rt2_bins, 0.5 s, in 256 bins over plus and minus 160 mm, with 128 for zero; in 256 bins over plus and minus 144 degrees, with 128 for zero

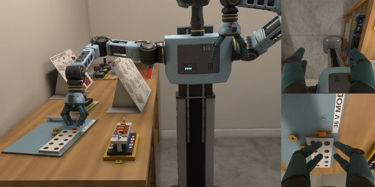R 342 -559 920, 29 -3 -96, 10 100 0, 28, tips 19 -22 131, 19 22 131, -19 22 131, -19 -22 131. L 308 101 1187, 0 0 -100, 0 -100 0, 112, tips 19 66 131, 19 -66 131, -19 -66 131, -19 66 131. Base. Camera 1532 -133 1390, -96 -10 -28, -9 99 -5

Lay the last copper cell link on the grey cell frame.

0 124 123 124 128 128 128 190 128 128 128 128 128 128 128 128 128 128 128 128 128 128 128 128 128 128 0 128 128 128 128 128 128 128 128 128 128 128 128 128 128 128
